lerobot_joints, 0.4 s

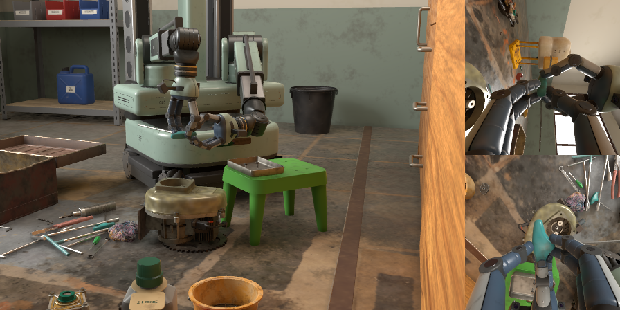R joints 13 94 126 -4 -92 151, 585 -314 325, 2 -7 -100, -97 -26 0, 23, tips 0 -22 145, 12 18 146, -12 18 146. L joints -25 68 133 108 -54 62, 578 -279 315, 26 -97 0, 0 0 100, 5, tips 0 12 145, 12 -11 147, -12 -9 146. Torso joints 18. Camera 1989 -900 585, -87 45 -21, 46 89 0
{"right_j1.pos": 13.3, "right_j2.pos": 94.3, "right_j3.pos": 126.4, "right_j4.pos": -3.9, "right_j5.pos": -92.2, "right_j6.pos": 151.4, "right_grip.pos": 18, "right_thumb_x.pos": 0.0, "right_thumb_y.pos": -21.6, "right_thumb_z.pos": 144.8, "right_index_x.pos": 11.5, "right_index_y.pos": 18.2, "right_index_z.pos": 145.9, "right_middle_x.pos": -11.5, "right_middle_y.pos": 18.3, "right_middle_z.pos": 146.4, "left_j1.pos": -24.6, "left_j2.pos": 67.5, "left_j3.pos": 133.3, "left_j4.pos": 107.7, "left_j5.pos": -53.8, "left_j6.pos": 61.7, "left_grip.pos": 4, "left_thumb_x.pos": 0.0, "left_thumb_y.pos": 11.6, "left_thumb_z.pos": 145.4, "left_index_x.pos": 11.5, "left_index_y.pos": -11.3, "left_index_z.pos": 146.9, "left_middle_x.pos": -11.5, "left_middle_y.pos": -8.7, "left_middle_z.pos": 146.4, "t1.pos": 17.6}

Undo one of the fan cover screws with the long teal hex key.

{"right_j1.pos": 13.3, "right_j2.pos": 94.3, "right_j3.pos": 126.6, "right_j4.pos": -3.9, "right_j5.pos": -92.2, "right_j6.pos": 151.4, "right_grip.pos": 24, "right_thumb_x.pos": 0.0, "right_thumb_y.pos": -26.7, "right_thumb_z.pos": 144.8, "right_index_x.pos": 11.5, "right_index_y.pos": 22.6, "right_index_z.pos": 146.0, "right_middle_x.pos": -11.5, "right_middle_y.pos": 22.8, "right_middle_z.pos": 146.7, "left_j1.pos": -24.6, "left_j2.pos": 67.5, "left_j3.pos": 133.3, "left_j4.pos": 107.7, "left_j5.pos": -53.9, "left_j6.pos": 61.7, "left_grip.pos": 0, "left_thumb_x.pos": 0.0, "left_thumb_y.pos": -5.7, "left_thumb_z.pos": 137.2, "left_index_x.pos": 11.5, "left_index_y.pos": 5.7, "left_index_z.pos": 140.0, "left_middle_x.pos": -11.5, "left_middle_y.pos": 5.2, "left_middle_z.pos": 139.5, "t1.pos": 17.6}
